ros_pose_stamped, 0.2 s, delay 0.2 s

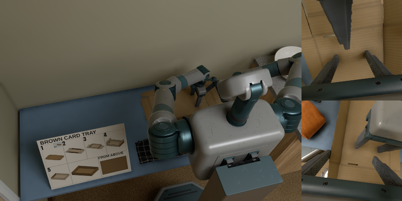R 526 -205 51, 10 47 -88, 99 2 13, 128. L 591 -151 15, 0 0 -100, -100 -1 0, 80. Base. Camera -386 438 1550, 55 -17 -82, -24 -97 4
right_pose: {position: {x: 0.5260, y: -0.2045, z: 0.0506}, orientation: {x: -0.668, y: -0.702, z: -0.212, w: 0.128}}
right_gripper: {position: 0.1280}
left_pose: {position: {x: 0.5915, y: -0.1509, z: 0.0147}, orientation: {x: -0.711, y: 0.703, z: -0.001, w: 0.001}}
left_gripper: {position: 0.0804}
base: {forward: 0.0000, left: 0.0000, turn_left: 0.000}

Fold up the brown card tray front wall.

right_pose: {position: {x: 0.5480, y: -0.2056, z: 0.0581}, orientation: {x: -0.667, y: -0.693, z: -0.232, w: 0.148}}
left_pose: {position: {x: 0.5881, y: -0.1506, z: 0.0005}, orientation: {x: -0.709, y: 0.705, z: -0.004, w: 0.002}}
base: {forward: -0.0001, left: 0.0000, turn_left: 0.000}
